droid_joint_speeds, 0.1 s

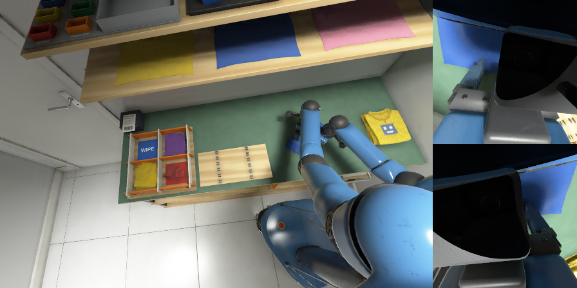R joints -24 12 77 2 -83 -22, 487 -30 14, 7 7 -100, 71 -70 0, 83. L joints -19 29 52 5 -83 -116, 549 31 16, -7 -7 -100, -71 70 0, 84. Torso joints 744. Base. Camera 113 432 1044, 39 6 -92, -10 -99 -11

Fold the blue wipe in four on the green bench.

[-0.01, -0.04, 0.32, 0.00, -0.27, 0.02, 0.11, 0.00, -0.11, 0.49, 0.00, -0.37, 0.04, 0.10, 0.000, 0.000, 0.000, 0.00]
